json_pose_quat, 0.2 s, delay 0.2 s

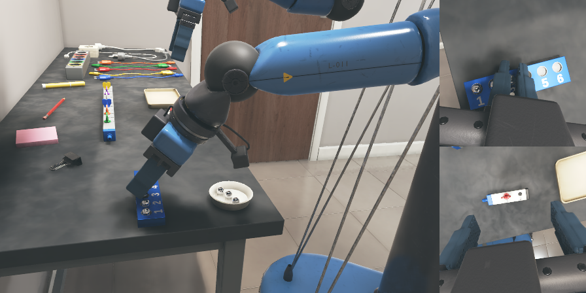R 485 -214 915, 27 2 -96, 7 -100 0, 94. L 535 147 773, 56 -15 -81, -26 -97 0, 11. Camera 478 622 1049, -11 -91 -40, -99 10 6
{"right": {"position": [0.485, -0.214, 0.915], "rotation": [0.003, -0.990, -0.034, -0.137], "gripper": 0.094}, "left": {"position": [0.535, 0.147, 0.773], "rotation": [0.041, 0.944, -0.125, 0.301], "gripper": 0.011}}

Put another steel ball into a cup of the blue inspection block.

{"left": {"position": [0.534, 0.147, 0.773], "rotation": [0.041, 0.944, -0.124, 0.301], "gripper": 0.015}}
